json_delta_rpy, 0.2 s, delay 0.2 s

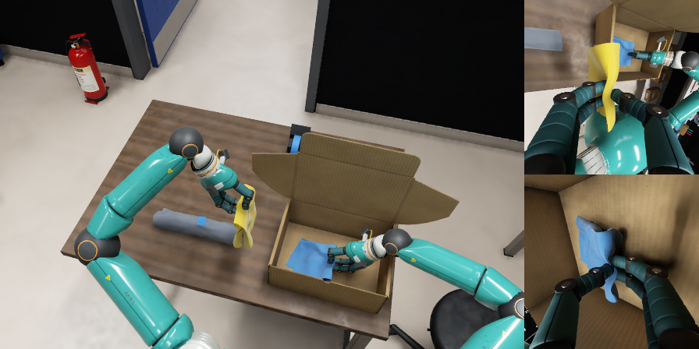R 485 -24 44, 0 58 -81, -1 -81 -58, 0, tips 0 -5 142, 12 8 145, -12 9 146. L 442 229 308, 2 -49 -87, 5 -87 49, 0, tips 0 6 142, 12 -11 146, -12 -11 146. Base. Camera -82 41 1184, 58 15 -80, 27 -96 1

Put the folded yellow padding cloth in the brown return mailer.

{"right": {"position": {"x": 0.2, "y": -9.5, "z": 2.2}, "rotation": {"roll": -2.2, "pitch": 0.0, "yaw": 0.0}}}
